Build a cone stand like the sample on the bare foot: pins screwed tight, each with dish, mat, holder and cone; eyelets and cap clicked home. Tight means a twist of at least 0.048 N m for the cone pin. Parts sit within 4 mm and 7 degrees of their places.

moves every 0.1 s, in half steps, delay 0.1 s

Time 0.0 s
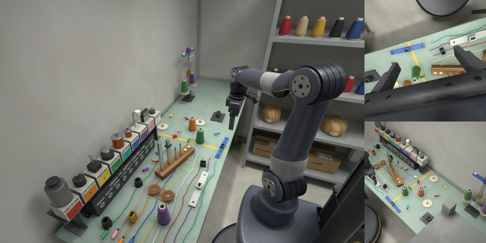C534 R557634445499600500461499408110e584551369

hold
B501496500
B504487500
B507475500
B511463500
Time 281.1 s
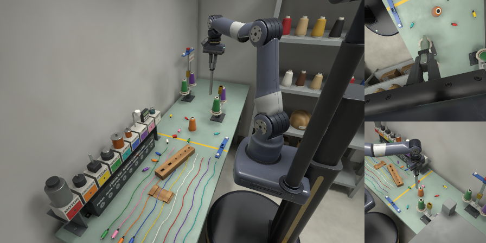C534 R541597533498600499411499545012e578537457

R561486590501494498500
R560492587502494501500
R555498581502494501500
R550506572
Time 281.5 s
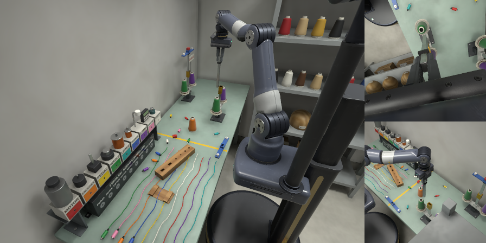C534 R554594552498600500409499541012e579544472

R534514549500496500500
R520516525
R507510509
hold
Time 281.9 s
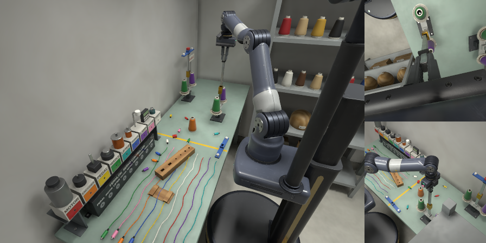C534 R562597564498600500408499538012e580552483

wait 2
R501498498
hold
R500498496
hold
R500498496
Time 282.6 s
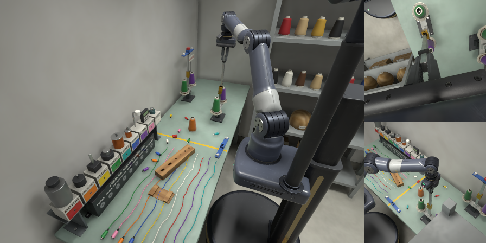C534 R562597564498600500408499538012e580552483

hold
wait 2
R497498497
R495500496
R496500494
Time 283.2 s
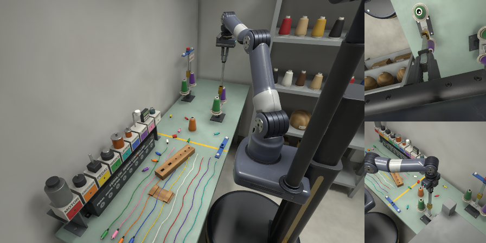C534 R561597564498600500408499538012e580551482

R496502494
R497504497
R499506497
R501508498
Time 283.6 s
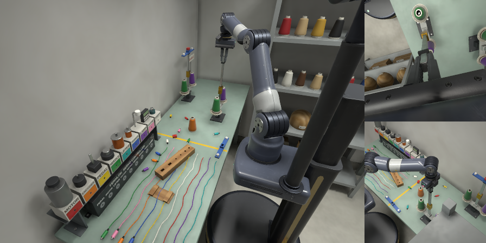C534 R560598563498600500408499538012e580551482

R501508498
R501508498
R501508498
R501508498
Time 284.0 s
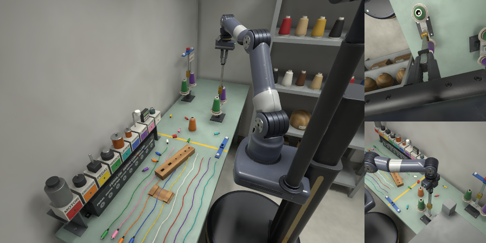C534 R561601563498600500408499538012e580551482

R499508497
R499508497
R501508498
R501508498
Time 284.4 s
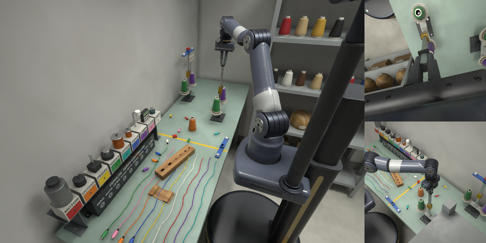C534 R560603563499600500408499538012e580550481

R502508496
R502508496
R501506498
R501504498
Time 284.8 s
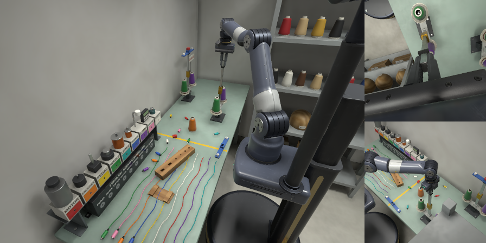C534 R561605563498600500408499538012e580550481

hold
R501498498
hold
hold
hold
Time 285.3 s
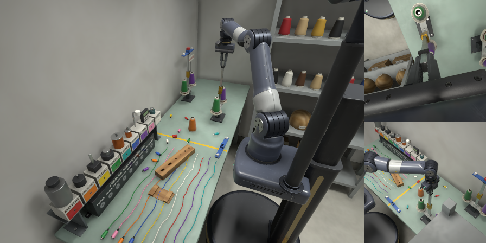C534 R561605563498600500408499538012e580550481

hold
hold
R499500497500500500514
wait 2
R501498498
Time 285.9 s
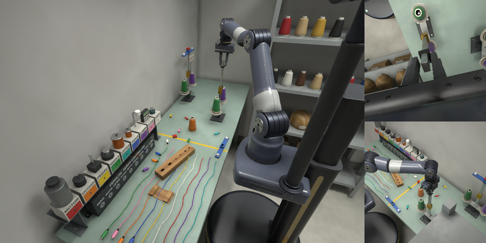C534 R560605563498600500408499538026e580550481

hold
hold
hold
hold
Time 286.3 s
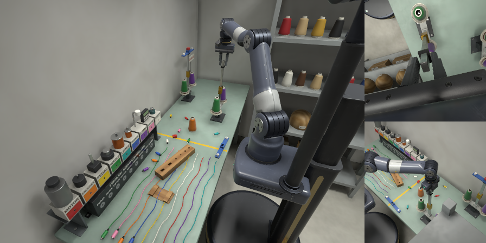C534 R561605563498600500408499538026e580550481

hold
hold
R501480498
R500460496
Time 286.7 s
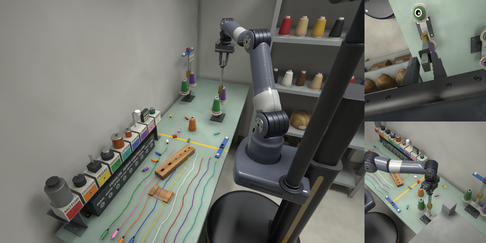C534 R561605563498600500408499538026e580550481

R500446485
R498446467
R497486438498500499500
R495530416497500501500
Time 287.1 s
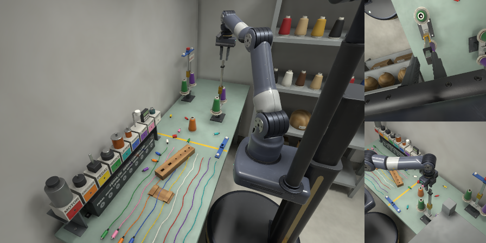C534 R560595556499600499408499538026e581546475

R496558410495500502500
R496566414495502502500
R495572422495502502500
R496576425494502504516
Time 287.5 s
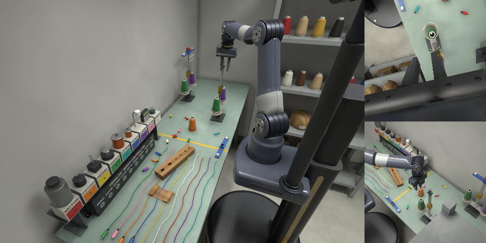C534 R559608540497600497408499539026e583539463

R495580427492502503500
R497582428493502501500
R496584429495502502500
R496584431494500504500
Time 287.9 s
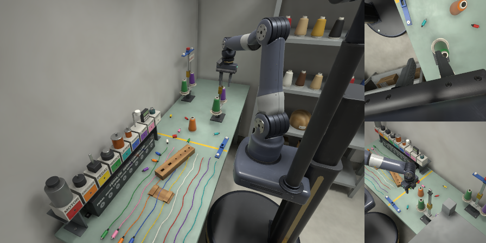C534 R558626524495600492409499541042e584536455

R497584434494500504500
R498586436493502501500
R497586438493502501500
R495588438494502504500
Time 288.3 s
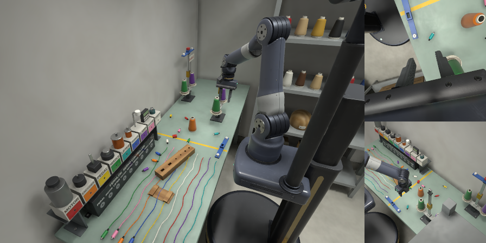C534 R558644510493599487409499542042e583535453

R497588438494502504500
R496590440495502502500
R496590442495500502500
R497588445495500502500
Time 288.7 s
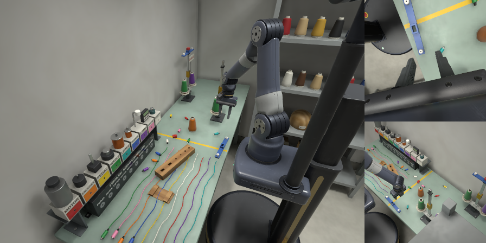C534 R557664496491598483410499543042e580538459

R497590445495502502500
R497592445494502504500
R497586449494502504500
R498576456495502502500
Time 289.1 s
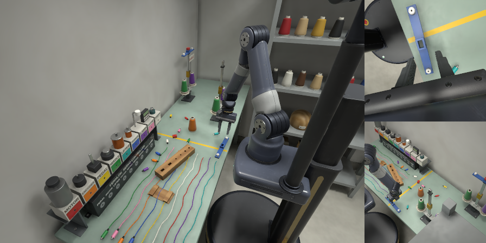C534 R556684485489597479410499544042e573545472

R498558467
R499536480497500501500
R500516489
hold
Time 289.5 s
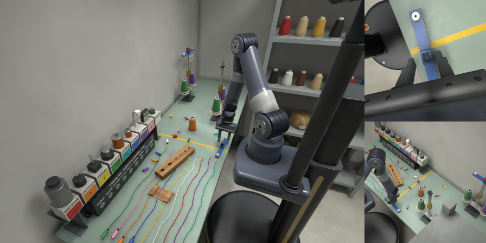C534 R556695479488597477411500545042e567555482

hold
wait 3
R499500502
hold
hold
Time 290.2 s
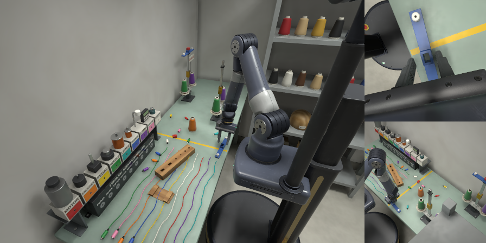C534 R556695479488597477411500545042e567555483

hold
R500516500
R500534500500502500500
R502536501
R502526501
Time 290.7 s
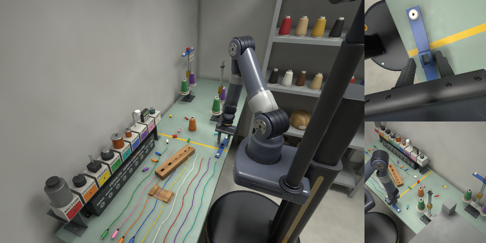C534 R556700479488596477411500545042e565559486

R500514500
hold
hold
R501498498500500500460
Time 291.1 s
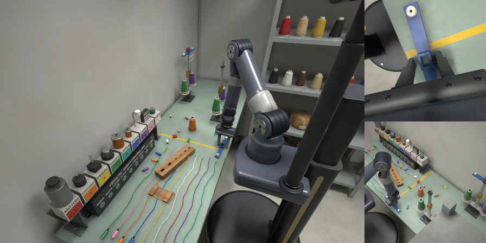C534 R556703479488597477411500545042e564562489

R501498498500500500460
R500500500500500500463
hold
hold
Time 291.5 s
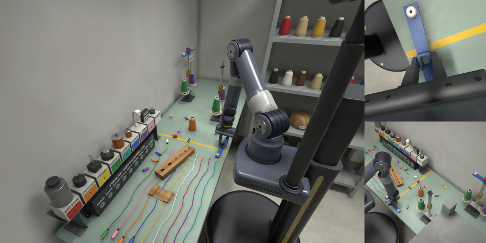C534 R556703479488597477411500545025e564562489

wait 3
R501480503500498500500
R501456509500494500500
R500428515500484500500
R501408524500474500500
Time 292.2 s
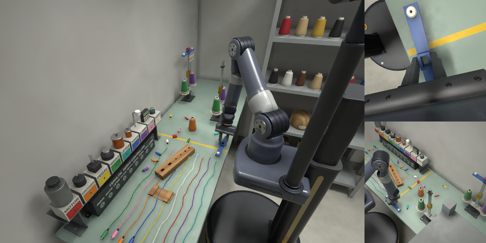C534 R556696480489596476409500542025e568554482

R502400531500458500500
R503400536500442500500
R502400538500432500500
R503400540500428500500
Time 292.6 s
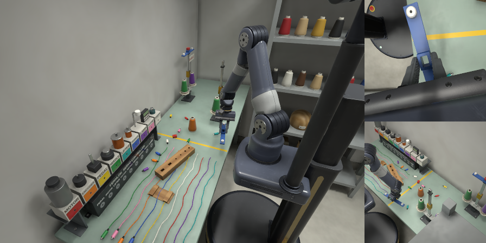C534 R556675487498597474400499507025e574542466

R502402542500428500500
R502402544500426500500
R501402546500426500500
R502406548500428500500
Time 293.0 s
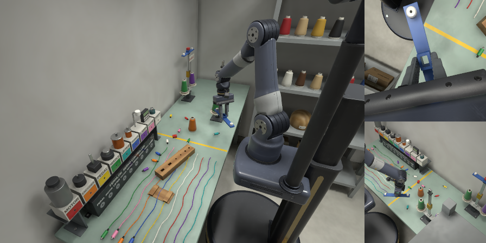C534 R556655495510597476409499459025e577538457

R500406552501426498500
R501404555501426498500
R501408556500428500500
R500408558500426500500
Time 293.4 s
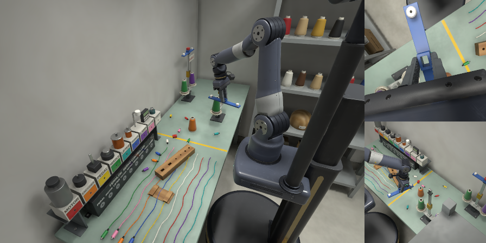C534 R556635506521597485444500417025e579535451

R498412562500426500500
R498410564500426500500
R498414568501426498500
R497418570501428498500
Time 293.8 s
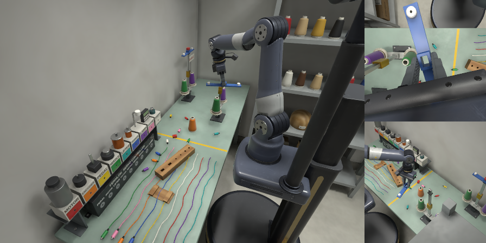C534 R556613522525597500503500400025e580535450

R495422576500426500500
R493426579500426500500
R493434586500428500500
R493444590500428500500
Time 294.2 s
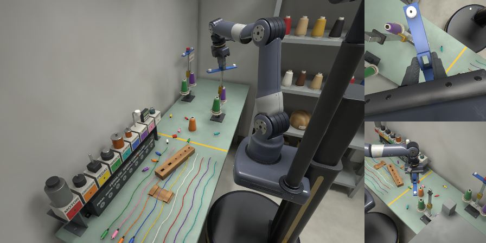C534 R555598537522597512550500414025e579536454

R493466590502430501500
R493488586502436501500
R495508560502454501500
R496520531503472499500
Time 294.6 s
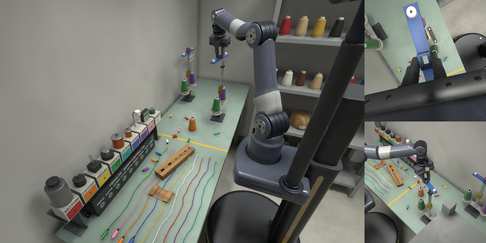C534 R553590556512597522586501450025e577541465

R498512510503486499500
R500504500500494500500
hold
hold
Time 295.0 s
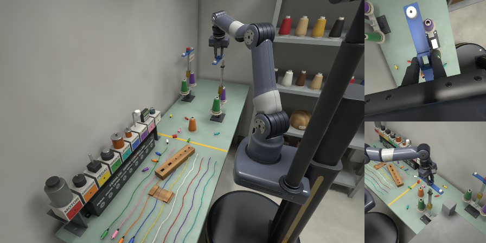C534 R552593560509597524592501462025e577542468

hold
hold
hold
R502498496
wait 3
R514498503
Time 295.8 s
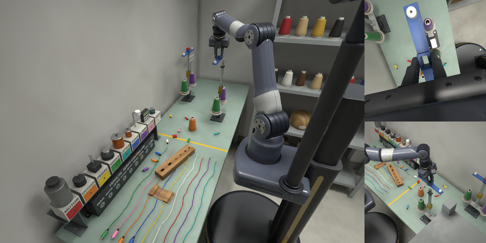C534 R553593560509597524592501462025e577542467

R529498509
R534498512
R530498512
R522500509
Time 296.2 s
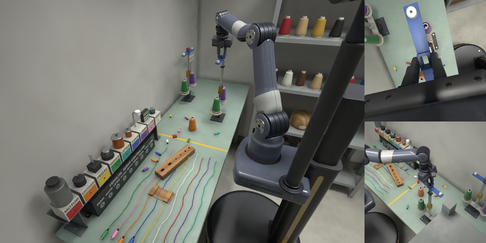C534 R558593562509597524592501462025e578542468

R516502504
R508506501
R503508499
R499510497
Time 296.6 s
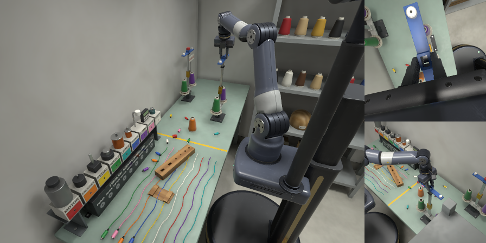C534 R561594564509597524592501462025e579543469

R499510497
R501506498
hold
hold
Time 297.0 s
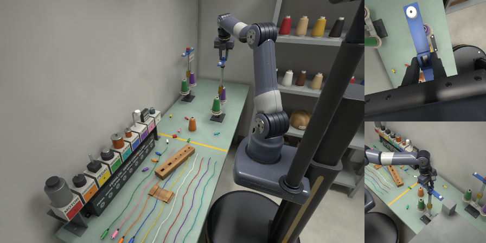C534 R561596564509597524592501462025e580542469

hold
R501518498
R501536498
R500536500
R498522499
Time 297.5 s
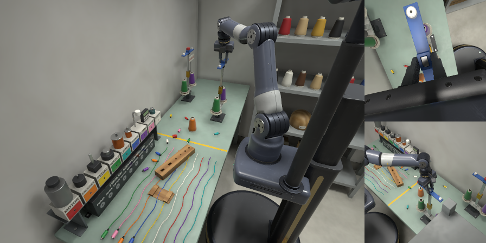C534 R561601564509597524592501462025e580542469

R499510497
hold
hold
hold
R501498498500500500514
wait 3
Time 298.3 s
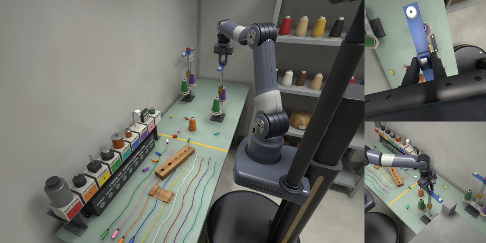C534 R560604564509597524592501462025e579543469

hold
hold
hold
hold
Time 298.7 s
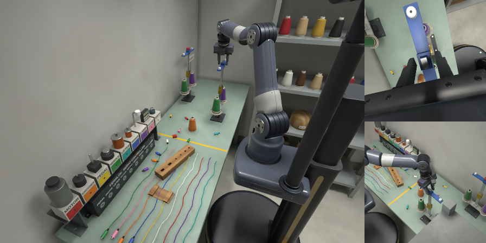C534 R560603563509597524592501462039e579543469

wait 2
R501480498
R495462496
R472454478
R444462458498498499500
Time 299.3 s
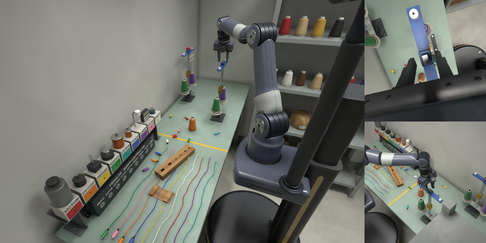C534 R559598563509597524592501462039e579542469

R426480444496494498500
R415504437496490500500
R415524437496488500500
R420538441494488500500
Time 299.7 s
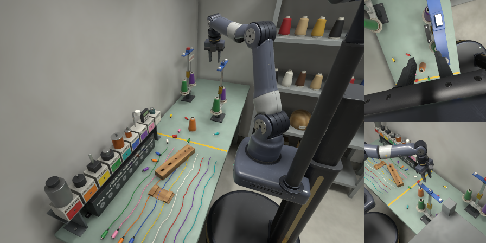C534 R541597549508597522595499468039e574540461

R422550442494488500500
R425558446493488501505
R431564448493488501500
R435568452494486500500
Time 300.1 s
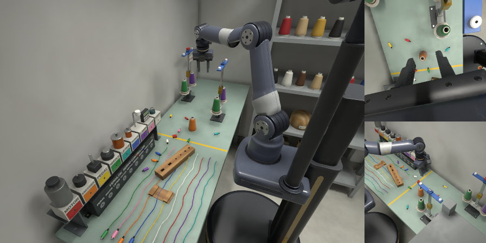C534 R526608538507598518597498476044e570540459

R437574453494486500500
R442576457493488501500
R444578458493488501500
R446582458493486501500
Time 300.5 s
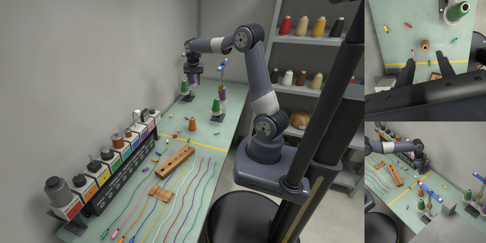C534 R511626527506599513599496487044e562543460

R448586459495486502500
R451588462495486502500
R452588465493486501500
R455590467493488501500
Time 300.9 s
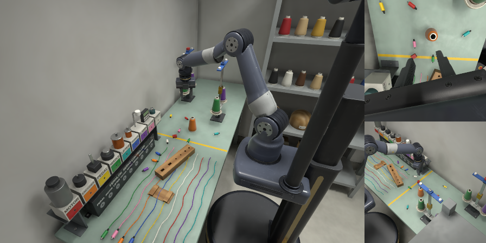C534 R500646519504600509600496497044e552549463

R457592467495488502500
R460594466495486502500
R461594469495486502500
R464594472495488502500
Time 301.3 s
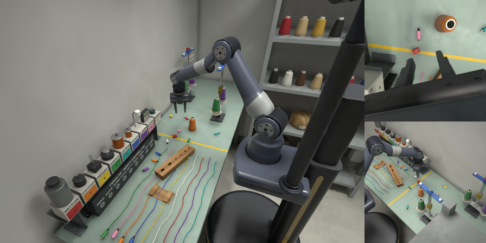C534 R491664513503600506600497506044e545555466

R467596476494486504500
R470596477494486504500
R476590479495488502500
R479584483497490503500
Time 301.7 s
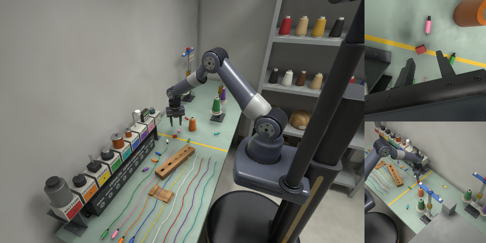C534 R483688507501600501599499517044e532571471

R489562491497492503500
R498540495
R501518498499498502500
hold
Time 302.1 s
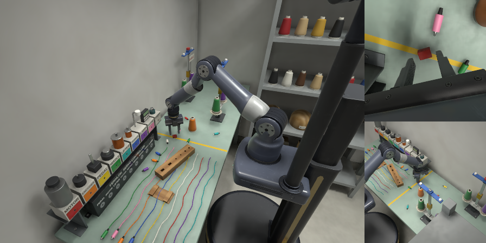C534 R482698506500600499598500521044e528577473

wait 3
R502498501
hold
R502498501
hold
hold
R502514501
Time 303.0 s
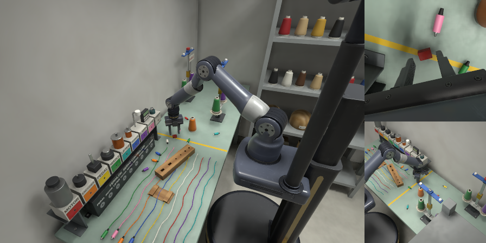C534 R482698506499600499598501521044e528577473

R502528501
R503532499
R501522498
R501512498
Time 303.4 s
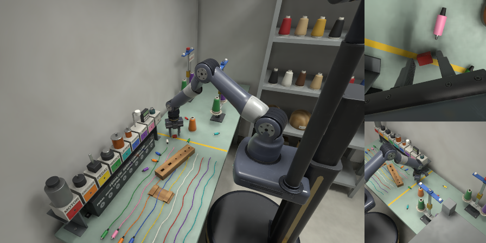C534 R482703506500600499598501521044e527580474

hold
hold
R502496501500500500460
R502498501500500500460
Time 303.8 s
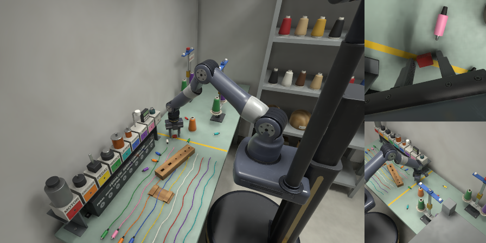C534 R482704506499600499598501521044e526582474

R502498501500500500460
R501498498500500500467
hold
hold
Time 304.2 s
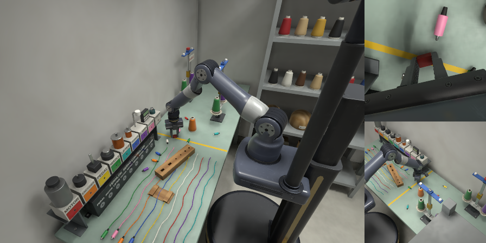C534 R481704506500600499598500521027e526582474

hold
R502498501
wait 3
R504478500
R507454503500504500500
R517428511500510500500
R529412518500518500500
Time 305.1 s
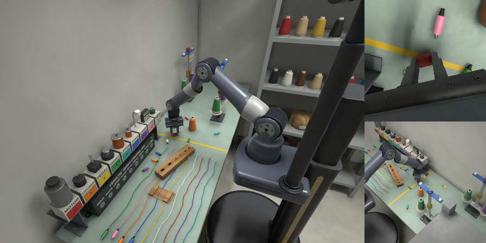C534 R482700506499600499598501520027e528578474

R537402526500530500500
R541402527500540500500
R544404531500546500500
R545404532500548500500
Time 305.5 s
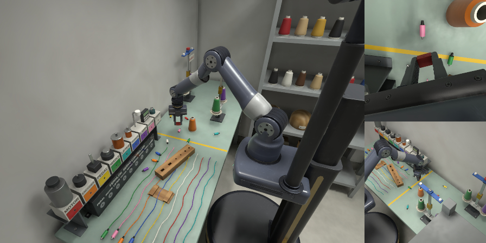C534 R490677512499600500600501495027e541562471

R548406535499550497500
R550408536499550497500
R550412536500548500500
R552408536500550500500
